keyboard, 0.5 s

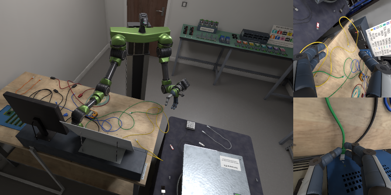R -407 1213 744, 29 95 -12, 96 -29 -2, 5, tips 0 -9 143, 12 13 146, -12 13 147. L 275 1007 930, -33 63 -70, -70 -66 -26, 84, tips 0 51 145, 12 -50 147, -12 -50 147. Base. Camera 2107, 6 70 71, 100 -8 0

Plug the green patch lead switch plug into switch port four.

R> a1 f4 w6 k6 q5 x5 thumb 0 -5 3 index 0 5 1 middle 0 3 2
